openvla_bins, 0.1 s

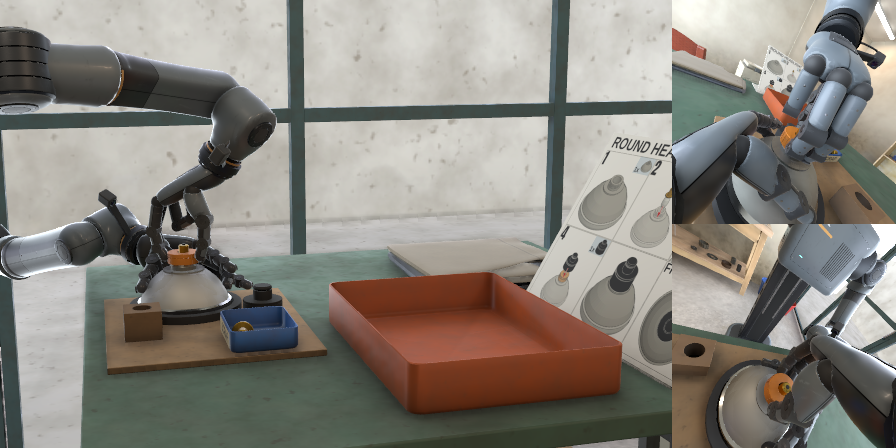R -233 40 1386, 1 99 17, -96 -3 28, 39, tips 16 16 124, 26 70 125, 6 71 125, -14 43 56. L -229 88 1397, 23 56 -80, -97 13 -18, 96, tips 21 16 121, 31 -120 117, 6 -109 123, -22 -144 97. Base. Camera 388, -1 -98 -18

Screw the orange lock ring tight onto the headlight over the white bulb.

128 128 128 128 168 136 63 128 128 128 128 128 128 128 128 128 128 128 128 128 128 128 128 128 128 255 128 128 128 128 128 128 128 128 128 128 128 128 128 128 128
